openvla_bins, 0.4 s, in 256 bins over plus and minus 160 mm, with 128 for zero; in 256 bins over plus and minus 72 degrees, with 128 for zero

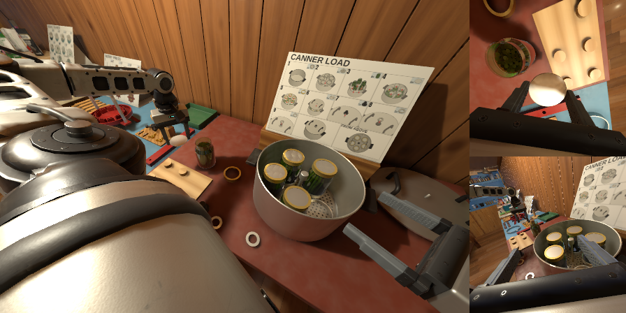R 240 102 274, -51 -47 72, 85 -37 37, 105. L -216 -69 597, 0 71 70, -89 32 -33, 66. Base. Head 49 45. Camera 519, 0 -71 -70

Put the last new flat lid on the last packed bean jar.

128 128 128 128 128 128 244 181 94 117 128 117 117 143 128 128 128 128 128
